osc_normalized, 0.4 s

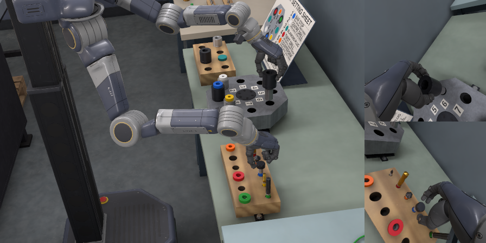R 546 -396 882, 0 1 -100, 90 43 0, 35, tips 15 22 124, 24 72 125, 7 72 125, -10 40 66, -21 40 59. L 651 -62 977, -1 0 -100, -91 42 1, 40, tips 15 -19 124, 25 -75 125, 7 -74 125, -10 -43 56, -22 -42 51. Base. Camera 302 -1462 1820, 2 81 -58, 99 -8 -9

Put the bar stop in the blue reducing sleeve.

[0.000, 0.002, -0.052, 0.000, 0.000, 0.000, 0.26, 0.000, 0.000, 0.000, 0.000, 0.000, 0.000, 0.000, 0.000, 0.000, 0.000, 0.000, 0.000, 0.000, 0.000, 0.000, 0.002, -0.032, -0.050, 0.000, 0.000, 0.000, 0.47, 0.000, 0.000, 0.000, 0.000, 0.000, 0.000, 0.000, 0.000, 0.000, 0.000, 0.000, 0.000, 0.000, 0.000, 0.000, 0.000, 0.000, 0.000]
